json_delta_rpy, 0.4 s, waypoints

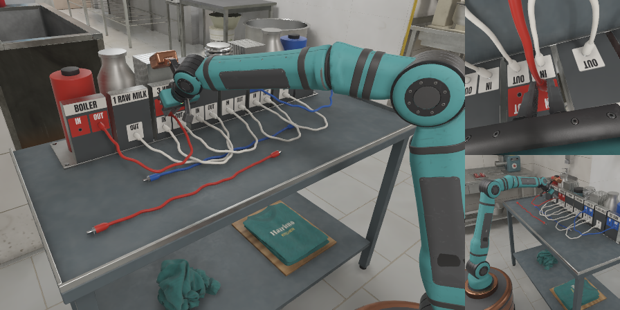R 728 596 127, 64 28 -72, -39 92 0, 17. Camera -302 640 568, 84 -21 -51, -23 -97 2

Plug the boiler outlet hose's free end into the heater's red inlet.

{"arm": {"position": {"x": 12.5, "y": 5.4, "z": -0.2}, "rotation": {"roll": 0.0, "pitch": 0.1, "yaw": 0.0}, "grip": 0.00}}
